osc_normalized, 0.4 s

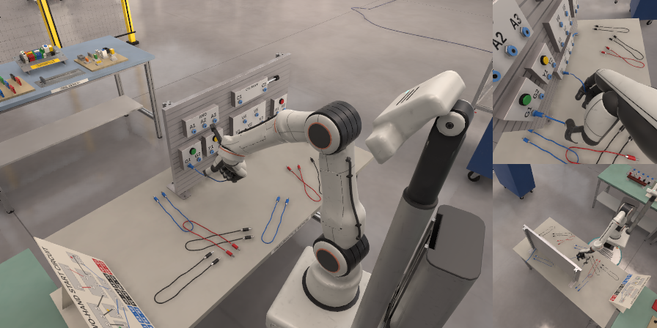R 627 -198 192, 64 15 -75, -22 -90 -37, 36, tips 22 27 164, 22 107 166, 8 62 106, -14 57 94, -31 55 85. Base. Camera -31 654 1093, 40 -67 -63, -85 -52 1

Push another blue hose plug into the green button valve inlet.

[-0.003, -0.012, 0.002, -0.015, 0.005, -0.002, 0.47, 0.000, 0.000, 0.000, 0.000, -0.003, -0.006, 0.007, 0.006, -0.001, 0.000, 0.000, 0.000, 0.000, 0.000, 0.000, 0.000, 0.000, 0.000]
